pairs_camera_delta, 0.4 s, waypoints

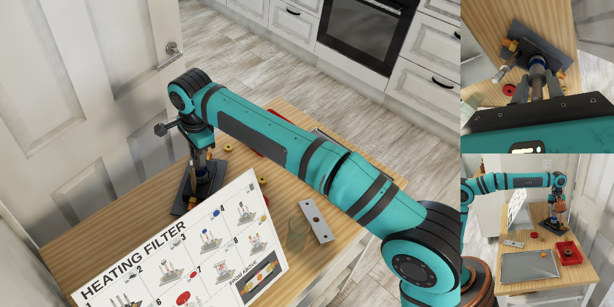R -86 9 1000, 0 66 75, -56 -62 55, 32. Camera 893, 0 -66 -75

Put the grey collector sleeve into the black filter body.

position x=+0 y=+4 z=+4 grip=-12
